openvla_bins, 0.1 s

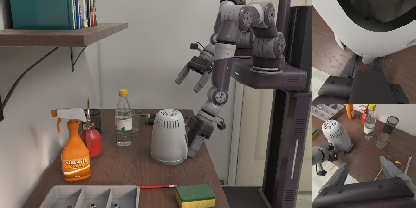R 129 -78 1244, -58 81 -11, -63 -36 69, 94. L 116 167 1099, -46 88 11, -28 -27 92, 47. Camera 1246, 1 -96 -28

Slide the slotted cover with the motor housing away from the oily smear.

128 128 128 128 128 128 255 116 129 124 128 128 128 127
